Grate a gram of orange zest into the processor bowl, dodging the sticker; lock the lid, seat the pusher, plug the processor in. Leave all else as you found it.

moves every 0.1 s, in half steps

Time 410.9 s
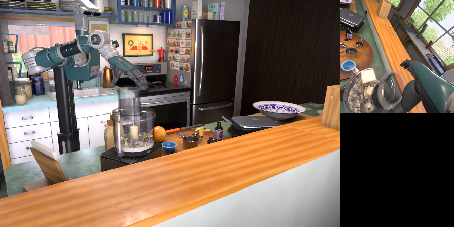C516 R454548524502600506597499474096t515471613i521622614m504623615r487623611l472615594e353524544

hold
Rl499503497
Rl499503497
hold
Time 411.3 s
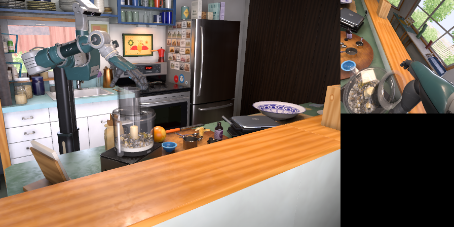C516 R454548524502600506597499474096t515471613i521622614m504623615r487623611l472616593e353524544

hold
hold
hold
hold
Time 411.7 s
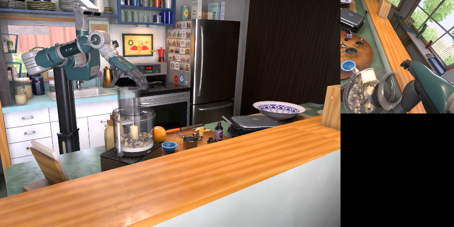C516 R454548524502600506597499474096t515471613i521622614m504623615r487623611l472617592e353524544

hold
hold
hold
hold
